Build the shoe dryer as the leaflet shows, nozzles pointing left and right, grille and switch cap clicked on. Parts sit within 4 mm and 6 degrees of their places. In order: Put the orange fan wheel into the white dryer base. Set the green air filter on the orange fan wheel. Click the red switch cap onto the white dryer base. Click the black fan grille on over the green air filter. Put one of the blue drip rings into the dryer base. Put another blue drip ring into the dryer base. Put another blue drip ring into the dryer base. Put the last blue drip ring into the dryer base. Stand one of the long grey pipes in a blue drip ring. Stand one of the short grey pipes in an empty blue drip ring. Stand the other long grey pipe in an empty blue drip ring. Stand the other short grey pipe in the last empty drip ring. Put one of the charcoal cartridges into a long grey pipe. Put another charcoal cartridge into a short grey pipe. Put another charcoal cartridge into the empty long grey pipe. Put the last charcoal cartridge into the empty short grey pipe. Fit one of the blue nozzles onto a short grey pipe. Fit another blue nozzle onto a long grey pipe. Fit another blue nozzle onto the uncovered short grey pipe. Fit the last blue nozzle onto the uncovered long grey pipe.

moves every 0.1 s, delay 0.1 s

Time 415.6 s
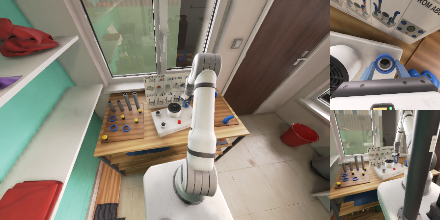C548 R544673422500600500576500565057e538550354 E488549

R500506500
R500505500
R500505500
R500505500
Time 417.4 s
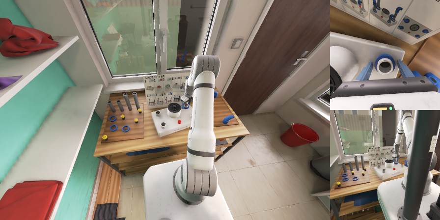C548 R544677422500600500576500565071e538552356 E488549

R499476499500500500508
R497464498
R493456497
R487455495
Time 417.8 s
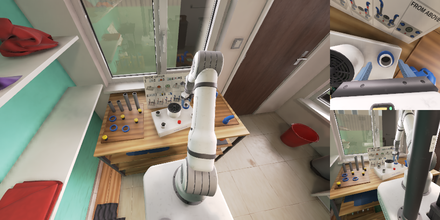C548 R543665422500600500576500565079e537547352 E488549

R481459493
R475465490499501500500
R468473487
R460480484500501500500
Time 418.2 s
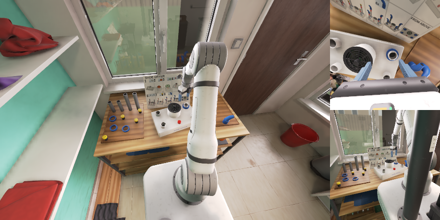C548 R534649418500600500577500564079e533537343 E488549

R452487481500501500500
R446494479
R443502478500501501500
R442507477
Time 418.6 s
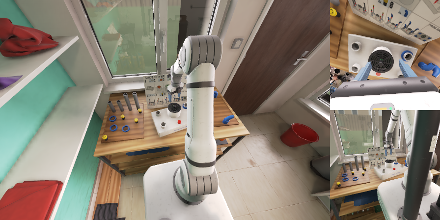C548 R513645410500600500577499563079e524531335 E488549

R442510477499502501500
R442513477
R442516478500501500500
R443517477500501500500
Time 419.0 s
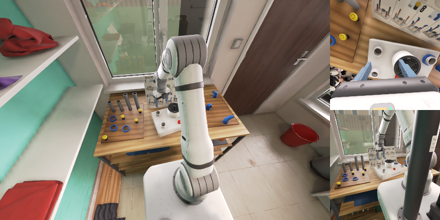C548 R488649399500600500579500561079e513530331 E488549

R443518477
R444519478500501501500
R444521479500502501500
R444522478
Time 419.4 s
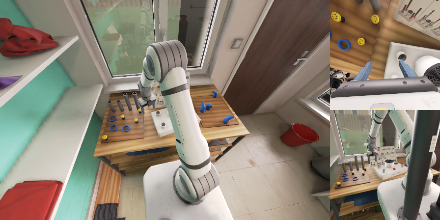C548 R467656390501600500580499560079e501533330 E488549

R444522478
R444523478500501501500
R445526479
R446528480
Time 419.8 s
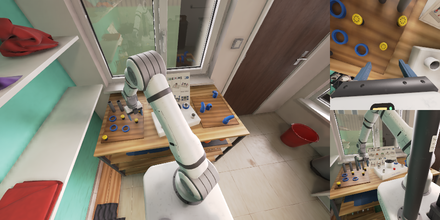C548 R441667379500600500581500559079e486540330 E488549

R452529481500501500500
R460529484
R472526489
R485520495
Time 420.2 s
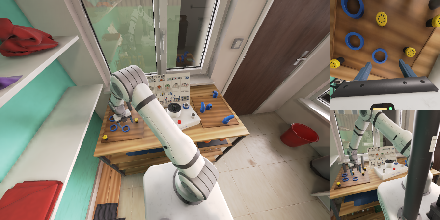C548 R422680371501600500582499558079e471551329 E488549

R494512498
R498506499
R499503500
hold
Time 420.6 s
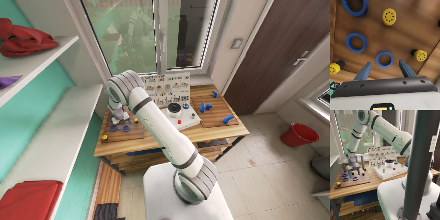C548 R419685369501600500582499558079e467556329 E488549

hold
hold
R500509501
R500518502
R500519501
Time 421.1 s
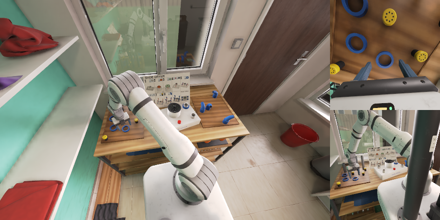C548 R419686370500600500582500558079e466557330 E488549

R500512500
R500505500
hold
hold
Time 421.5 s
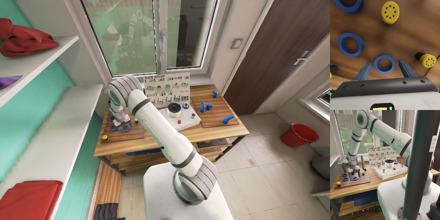C548 R419692370500600500582500558079e465561331 E488549

R500500499500500500467
hold
hold
R500499500
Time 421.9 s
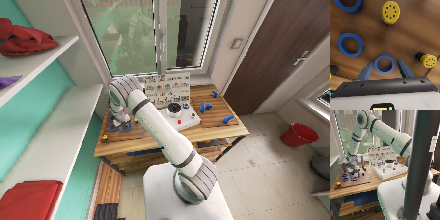C548 R419692370500600500582500558067e465561331 E488549

hold
hold
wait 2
R500492500
R502485500
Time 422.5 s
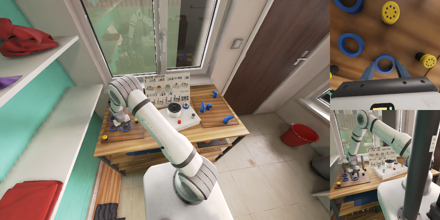C548 R419692370500600500582500558057e465561331 E488549

R510479501
R521478503
R536475506
R548473507499501500500
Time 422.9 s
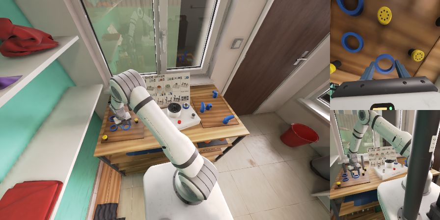C548 R423684371500600500582500558057e469555330 E488549

R555472508
R558473508
R559474508
R559475508
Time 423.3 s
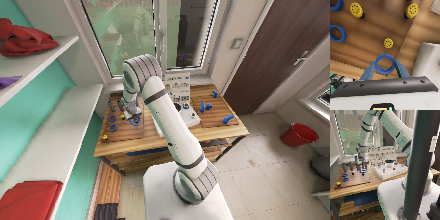C548 R445673375499600500582501557057e484542330 E488549

R559477508500501499500
R560479509
R561482509
R562484509
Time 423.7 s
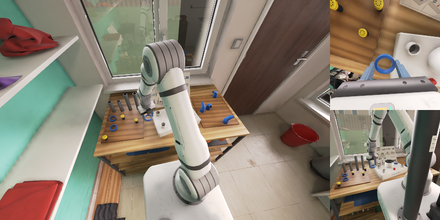C548 R470663379499600500583501556057e501532328 E488549

R562486509
R562488509
R562491509500501499500
R562493510
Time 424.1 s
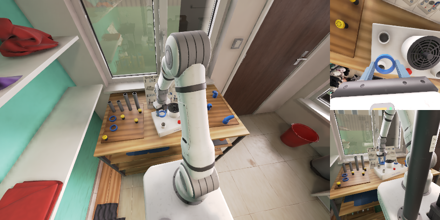C548 R496657384499600499583501556057e515527326 E488549

R563496510
R563499510
R563502509
R563504509500501499500
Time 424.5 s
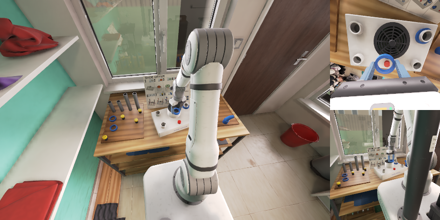C548 R522655388499600499583501556057e527526327 E488549

R561509509
R556513509
R543518507
R529521505
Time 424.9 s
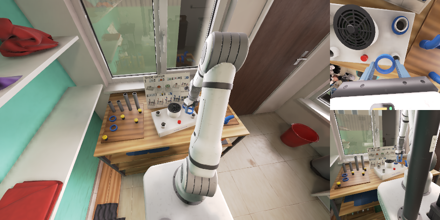C548 R547658392499600499584501555057e539529332 E488549

R514520503
R505516501
R501510500
R500506500
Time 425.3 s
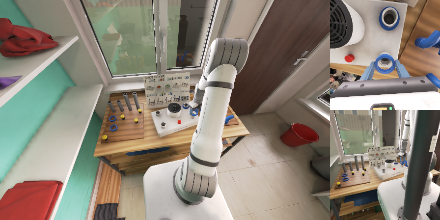C548 R555666394500600499584501555057e544534337 E488549

R500504500
hold
hold
R500500500
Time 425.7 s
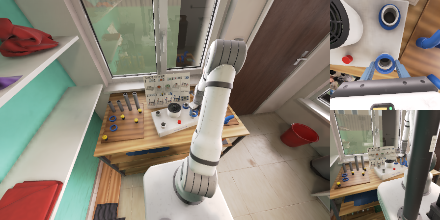C548 R555668394500600499584500555057e544535339 E488549

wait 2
R500501500
R500503500
R500504500
R500505500
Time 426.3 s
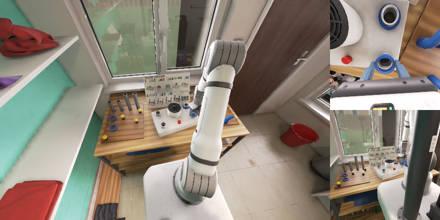C548 R555669394500600499584500555057e544535339 E488549

R500505500
R500505500
R500505500
R500505500
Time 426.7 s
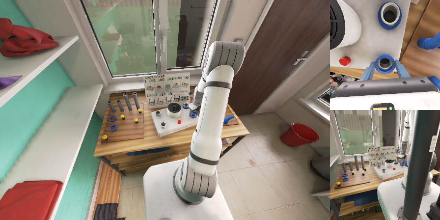C548 R555671394500600499584500555057e544536340 E488549

R500505500
R500505500
R500505500
R500505500
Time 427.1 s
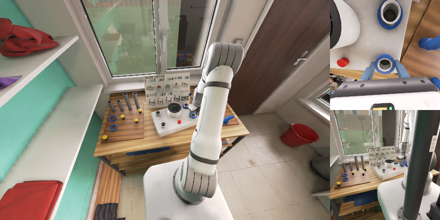C548 R555673394500600499584500555057e545538342 E488549

R500505500
R500505500
R500504500
R500503499
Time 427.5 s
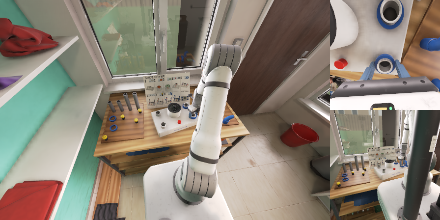C548 R555676394500600499584500555057e545539343 E488549

R500503499
hold
R500501500
hold
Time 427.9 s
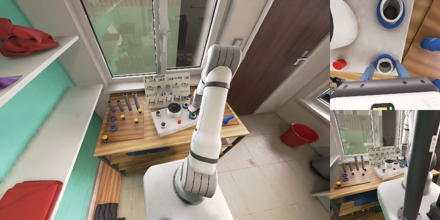C548 R555677394500600499584500555057e545540344 E488549

hold
R500500500500500500514
hold
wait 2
R500498500
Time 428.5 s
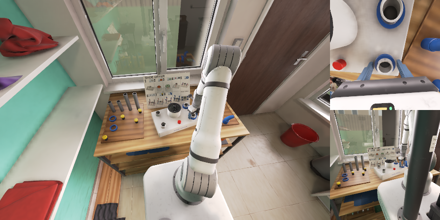C548 R555677394500600499584500555071e545540344 E488549

R500492500
R499483500
R496472499
R491464498500501500508
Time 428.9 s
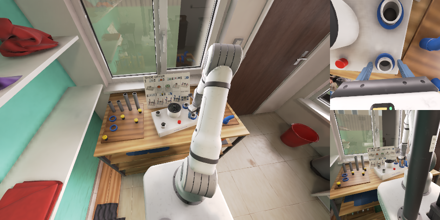C548 R555674394500600499584500555071e545538342 E488549

R482463497500502500500
R472467497500502500500
R461474496500502500500
R453480495500503501500
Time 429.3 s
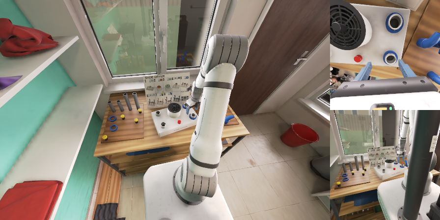C548 R548659393500600500585500553079e539529332 E488549

R446486494500503501500
R442491494500504501500
R439497493500504500500
R438502493500504500500
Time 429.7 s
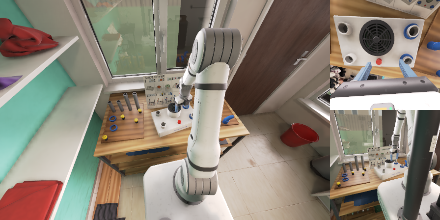C548 R526652390500600500587500549079e529525326 E488549

R438506493500505501500
R439508493500505501500
R439510494500505501500
R439512494500505501500
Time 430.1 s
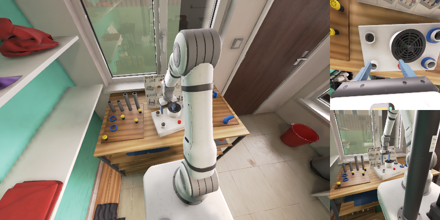C548 R500654386501600500590499543079e517526325 E488549

R439515493499505501500
R439516493500505501500
R439517494500505501500
R440517494500504501500
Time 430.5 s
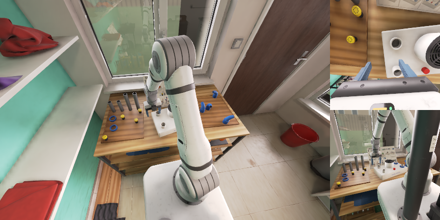C548 R474660382500600500593500536079e503531328 E488549

R440518494500504501500
R439519493500505501500
R439519493500505501500
R439519494500505501500
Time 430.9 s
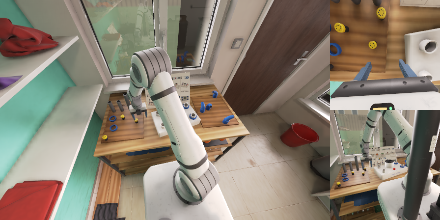C548 R449667379500600500596500530079e488539330 E488549

R439519494500505501500
R439519494500504501500
R438519494500503501500
R440519494500503501500
